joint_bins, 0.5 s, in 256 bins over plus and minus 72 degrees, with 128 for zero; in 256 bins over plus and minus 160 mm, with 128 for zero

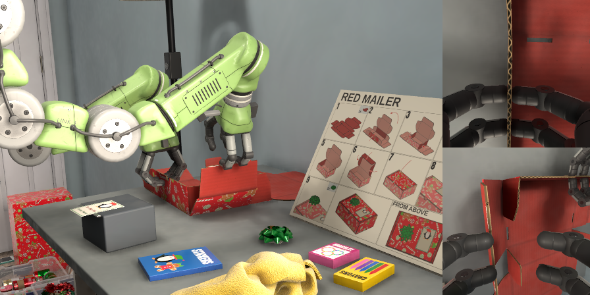R joints 5 7 55 57 97 -154 -10, 561 -116 894, 4 47 -88, 7 88 48, 39, tips 18 -28 131, 18 27 131, -18 27 131, -18 -28 130. L joints -15 -1 39 80 61 -150 -108, 508 91 799, 9 0 -100, 99 -7 9, 0, tips 19 2 127, 18 -14 129, -18 -14 128, -18 1 128. Torso joints 626. Base. Camera -95 -1250 1169, 49 85 -19, 86 -50 -5

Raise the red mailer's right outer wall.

108 133 133 121 108 119 144 55 128 135 128 128 122 128 128 122 128 128 134 128 129 126 136 126 136 119 136 43 128 140 130 128 118 129 128 118 128 128 143 129 130 128 128 128
